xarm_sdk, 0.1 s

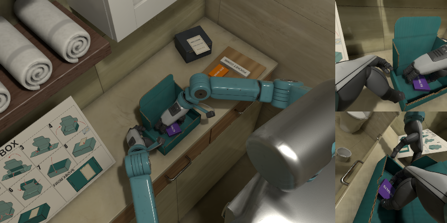R 509 -69 886, 13 -5 -99, 33 94 -1, 45, tips 15 15 125, 21 76 125, 4 75 126. L 513 30 930, 0 -63 -78, -100 -4 3, 70, tips 17 -4 124, 23 -88 125, 4 -90 125. Base. Camera 30 366 2010, 40 -35 -84, -71 -71 -4
right.set_servo_cartesian([508.5, -68.9, 886.2, -179.6, 8.0, 160.9])
right.set_gripper_position(399)
right.move_thumb(15.4, 15.3, 124.5)
right.move_index(20.9, 75.8, 125.0)
right.move_middle(3.6, 75.1, 125.6)
left.set_servo_cartesian([513.1, 30.2, 929.6, 177.6, -38.7, -86.3])
left.set_gripper_position(622)
left.move_thumb(16.9, -3.7, 124.1)
left.move_index(23.4, -87.9, 125.3)
left.move_middle(3.8, -90.0, 125.3)
base.move(0.0, 0.0, 0.0)

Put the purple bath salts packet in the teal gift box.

right.set_servo_cartesian([509.8, -70.0, 877.0, -179.6, 8.0, 160.4])
right.set_gripper_position(272)
right.move_thumb(14.4, 26.4, 123.5)
right.move_index(20.9, 71.4, 124.3)
right.move_middle(3.8, 69.2, 124.4)
left.set_servo_cartesian([510.3, 27.5, 914.9, 176.4, -37.7, -85.3])
left.set_gripper_position(619)
left.move_thumb(15.0, -5.2, 124.3)
left.move_index(20.6, -89.8, 125.3)
left.move_middle(3.8, -90.2, 125.3)
